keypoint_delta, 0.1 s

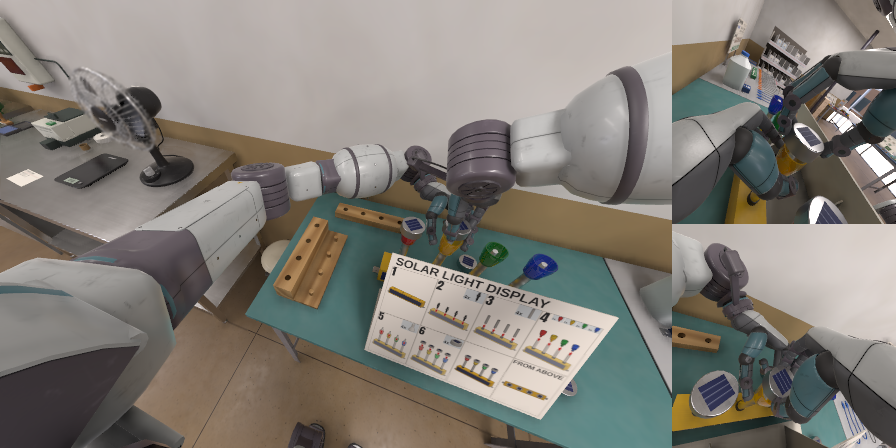R 292 401 343, 8 99 -10, 76 0 65, 47, tips 21 25 153, 34 95 155, 9 90 154. L 294 467 351, -22 44 -87, -97 -1 24, 35, tips 21 -20 153, 21 -96 155, 9 -55 93. Base. Camera 691, 0 75 66, 100 0 0

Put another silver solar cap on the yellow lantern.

R500500500511499510489499490t503530493i498482497m500486496 L500500499504500499495500502t500500500i500499500m500500500 B500500500
